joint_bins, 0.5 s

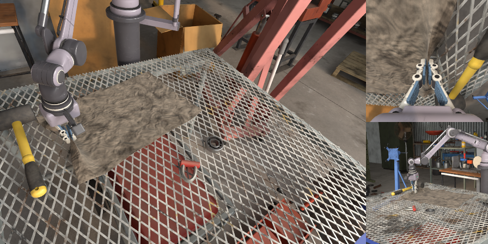R joints -4 67 133 -5 94 -50, 582 14 27, -6 -10 -99, 81 -59 1, 3. Camera 945 345 553, -70 -1 -72, -14 98 13

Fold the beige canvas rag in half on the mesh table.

118 83 125 129 129 138 11
